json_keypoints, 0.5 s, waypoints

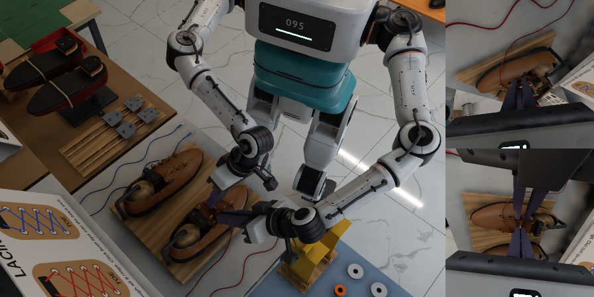R 569 -27 124, 27 -33 -90, 89 -26 36, 2. L 589 18 110, 1 -80 -60, 90 -26 36, 12. Base. Camera 967 264 1071, -48 -30 -82, -47 88 -4
{"right": {"points": [536.8, 12.9, 232.1, 559.4, -24.3, 119.7, 579.0, -30.0, 127.7]}, "left": {"points": [587.6, 114.3, 182.4, 603.2, 14.2, 116.0, 574.1, 22.6, 104.4]}, "base": [0.0, 0.0, 0.000]}

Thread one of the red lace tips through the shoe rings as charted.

{"right": {"points": [519.4, -27.2, 248.4, 548.8, -46.0, 133.2, 566.8, -51.2, 140.4]}, "left": {"points": [563.2, 73.4, 216.5, 587.2, -13.9, 136.0, 558.2, -5.2, 124.5]}}
